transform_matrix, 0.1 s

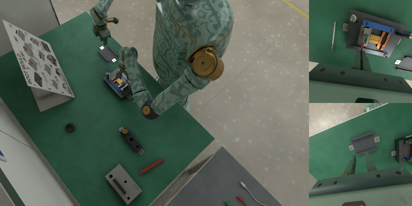R 369 -276 113, -1 -1 -100, -28 96 0, 28. L 298 -15 78, -1 1 -100, 39 -92 -2, 3. Base. Camera 495 605 1162, -23 -36 -90, -93 35 10
right matrix: -0.960 -0.281 -0.013 0.369 -0.281 0.960 -0.008 -0.276 0.014 -0.004 -1.000 0.113; gripper: 0.028
left matrix: 0.921 0.389 -0.014 0.298 0.389 -0.921 0.011 -0.015 -0.009 -0.015 -1.000 0.078; gripper: 0.003
base: 0.000 0.000 0.000

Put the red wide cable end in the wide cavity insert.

right matrix: -0.960 -0.281 -0.012 0.369 -0.281 0.960 -0.007 -0.276 0.014 -0.003 -1.000 0.113
left matrix: 0.927 0.376 -0.011 0.297 0.376 -0.927 0.007 -0.014 -0.008 -0.010 -1.000 0.062; gripper: 0.000
